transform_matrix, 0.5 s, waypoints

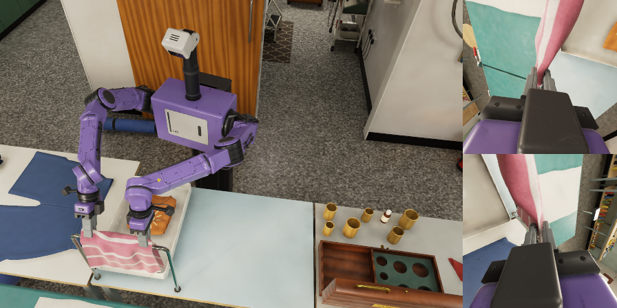R 710 -71 1160, 48 11 -87, 84 20 50, 14. L 671 117 1163, 26 6 -96, -94 -23 -27, 15. Base. Camera 1107 586 2215, -63 -24 -73, -37 93 1
right matrix: -0.233 0.844 0.483 0.710 0.972 0.204 0.114 -0.071 -0.002 0.497 -0.868 1.160; gripper: 0.014
left matrix: 0.236 -0.937 0.259 0.671 -0.972 -0.228 0.061 0.117 0.001 -0.266 -0.964 1.163; gripper: 0.015
base: 0.000 0.000 0.000

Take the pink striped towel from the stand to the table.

right matrix: -0.233 0.844 0.483 0.705 0.973 0.203 0.114 -0.072 -0.002 0.497 -0.868 1.169; gripper: 0.005
left matrix: 0.236 -0.936 0.259 0.668 -0.972 -0.228 0.061 0.117 0.002 -0.266 -0.964 1.173; gripper: 0.013
base: 0.000 0.000 0.001
